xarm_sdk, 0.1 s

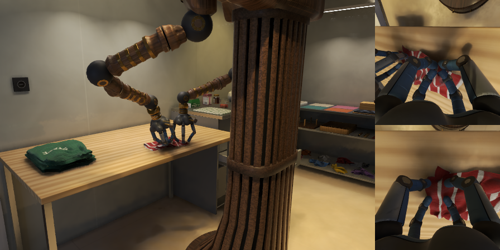R 547 -129 829, 0 0 -100, 70 72 0, 53, tips 0 -36 179, 36 0 179, 0 36 179, -36 0 179. L 509 51 856, 0 -40 -92, -71 64 -28, 10, tips 0 16 174, 13 1 172, 0 -14 172, -13 1 173. Base. Camera -684 1067 1319, 69 -69 -22, -71 -71 0
right.set_servo_cartesian([547.3, -128.5, 828.8, 179.9, 0.1, 135.8])
right.set_gripper_position(229)
right.move_thumb(0.0, -35.9, 178.9)
right.move_index(36.3, 0.1, 179.1)
right.move_middle(0.0, 36.3, 179.0)
right.move_ring(-36.0, 0.1, 179.0)
left.set_servo_cartesian([508.8, 51.1, 855.9, -162.8, -16.6, -136.9])
left.set_gripper_position(44)
left.move_thumb(0.0, 15.9, 173.9)
left.move_index(13.0, 0.7, 172.1)
left.move_middle(0.1, -13.8, 172.5)
left.move_ring(-13.2, 0.8, 172.7)
base.move(0.0, 0.0, 0.0)

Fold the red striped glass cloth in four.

right.set_servo_cartesian([544.3, -127.7, 822.1, 179.9, 0.2, 135.8])
right.set_gripper_position(224)
right.move_thumb(0.0, -35.7, 179.0)
right.move_index(36.2, 0.1, 178.5)
right.move_middle(0.0, 35.6, 179.0)
right.move_ring(-35.8, 0.1, 178.4)
left.set_servo_cartesian([508.8, 51.0, 855.6, -162.7, -16.7, -136.9])
left.set_gripper_position(0)
left.move_thumb(0.0, -5.0, 159.6)
left.move_index(-16.1, -0.3, 149.9)
left.move_middle(0.0, 16.1, 150.1)
left.move_ring(16.6, -0.2, 149.6)
base.move(0.1, 0.0, 0.0)
